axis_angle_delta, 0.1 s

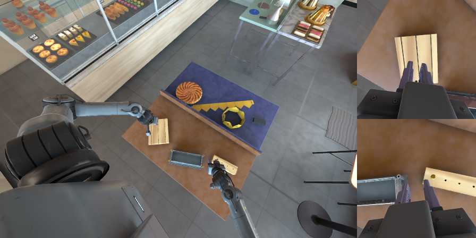R 426 -39 131, 38 35 -86, 68 -73 1, 32. L 299 428 173, 20 16 -97, 62 -78 0, 17. Base. Camera 199 45 1022, 27 31 -91, 75 -66 0

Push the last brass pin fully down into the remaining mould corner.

right position: 3.7 -1.3 -0.3; rotation: 0.18 -0.16 -0.97 4.1
left position: 0.0 0.0 0.0; rotation: -0.90 0.44 -0.03 0.2
